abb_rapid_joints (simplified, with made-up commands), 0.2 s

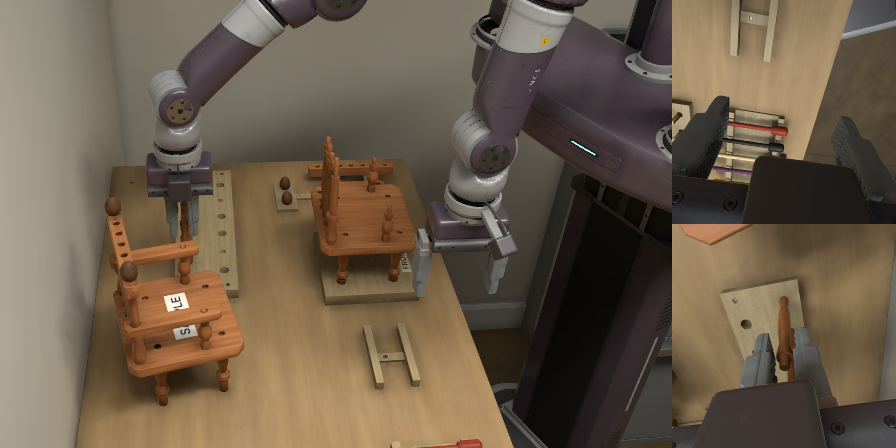R joints 10 77 7 45 0 50 -75, 599 -282 137, -1 0 -100, 91 -41 -1, 20. L joints -19 27 33 108 0 11 -96, 362 83 204, 0 0 -100, -91 42 -1, 90. Torso joints 872. Base. Camera 970 667 925, -45 -65 -61, -84 53 6
T_ROB_R: MoveAbsJ [9.7,77.4,7.4,45.2,-0.1,50.1,-75.4], v10, fine, tool0;
T_ROB_R: g_MoveTo 19.7;
T_ROB_L: MoveAbsJ [-19.3,27.1,33.0,108.4,0.5,11.1,-95.8], v10, fine, tool0;
T_ROB_L: g_MoveTo 90.0;
Set_torso [872.5];
Set_base [0.0,0.0,0.0];

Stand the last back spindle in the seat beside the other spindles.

T_ROB_R: MoveAbsJ [9.6,77.4,7.4,45.2,-0.3,50.0,-75.2], v10, fine, tool0;
T_ROB_R: g_MoveTo 0.4;
